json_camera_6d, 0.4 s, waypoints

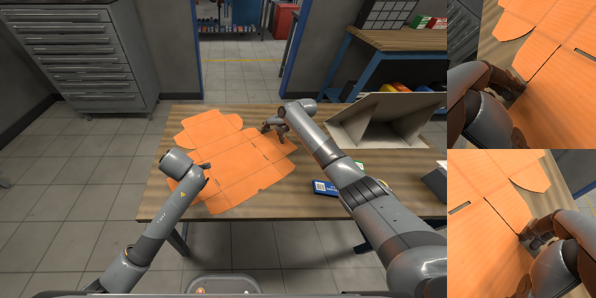R 238 -64 817, 14 65 75, -64 -52 57, 92, tips 17 -7 124, 29 102 124, 6 101 124, -17 102 121. L -161 114 660, -6 74 67, 35 64 -68, 93, tips 17 8 123, 29 -102 124, 6 -102 124, -17 -101 121. Base. Head 0 49. Camera 1391, 0 -66 -75
{"right": {"position": [0.238, -0.064, 0.817], "rotation": [-0.755, 0.557, -0.346, -0.641, -0.519, 0.566], "gripper": 0.092, "thumb": [0.017, -0.007, 0.124], "index": [0.029, 0.102, 0.124], "middle": [0.006, 0.101, 0.124], "ring": [-0.017, 0.102, 0.121]}, "left": {"position": [-0.161, 0.114, 0.660], "rotation": [0.935, -0.191, 0.298, 0.349, 0.640, -0.685], "gripper": 0.093, "thumb": [0.017, 0.008, 0.123], "index": [0.029, -0.102, 0.124], "middle": [0.006, -0.102, 0.124], "ring": [-0.017, -0.101, 0.121]}, "base": [0.000, 0.000, 0.000], "head": [0.001, 0.850]}

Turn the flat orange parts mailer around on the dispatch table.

{"right": {"position": [0.237, -0.021, 0.782], "rotation": [-0.820, 0.495, -0.286, -0.554, -0.560, 0.616], "gripper": 0.092, "thumb": [0.017, -0.007, 0.124], "index": [0.029, 0.100, 0.124], "middle": [0.006, 0.101, 0.125], "ring": [-0.018, 0.102, 0.121]}, "left": {"position": [-0.185, 0.123, 0.655], "rotation": [0.966, -0.111, 0.233, 0.246, 0.659, -0.710], "gripper": 0.092, "thumb": [0.017, 0.008, 0.123], "index": [0.028, -0.101, 0.124], "middle": [0.006, -0.100, 0.125], "ring": [-0.018, -0.100, 0.121]}, "base": [0.000, 0.000, 0.000], "head": [0.012, 0.851]}
